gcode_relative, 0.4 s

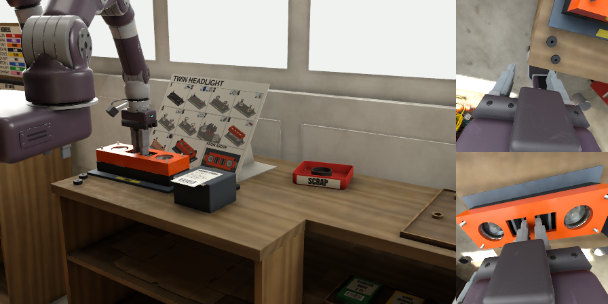R 509 -56 82, 1 0 -100, -17 -98 0, 15. L 386 148 90, 0 -1 -100, -16 -99 1, 67. Base. Camera -675 -856 470, 88 39 -27, 40 -92 -1

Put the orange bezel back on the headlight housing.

T1 G91 G1 X0.0 Y0.0 Z0.0 A0.0 B0.0 C0.0 S43.4
T2 G91 G1 X0.1 Y-0.4 Z0.2 A0.2 B-0.3 C0.0 S43.0
